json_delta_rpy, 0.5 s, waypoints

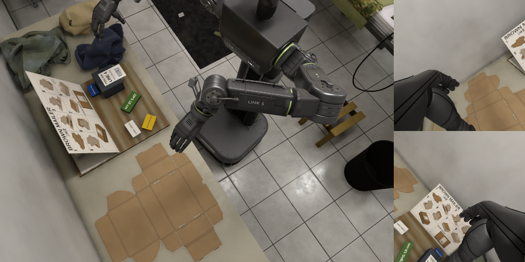R 486 -315 1339, 0 0 -100, 100 0 0, 81, tips 13 -10 103, 18 89 104, 3 90 105, -11 90 102, -24 88 86. L 553 132 1320, 0 0 -100, -100 0 0, 81, tips 13 10 103, 18 -89 104, 3 -90 105, -11 -90 102, -24 -88 86. Base. Camera 762 368 2189, -26 -23 -94, -73 68 3

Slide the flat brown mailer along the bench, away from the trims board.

{"right": {"position": {"x": 0.6, "y": 2.2, "z": 1.3}, "rotation": {"roll": -0.1, "pitch": -0.1, "yaw": 0.0}}, "left": {"position": {"x": -0.1, "y": 2.5, "z": 0.1}, "rotation": {"roll": -0.1, "pitch": -0.1, "yaw": 0.0}}, "base": {"forward": 27.9, "left": 74.5, "turn_left": -2.6}}
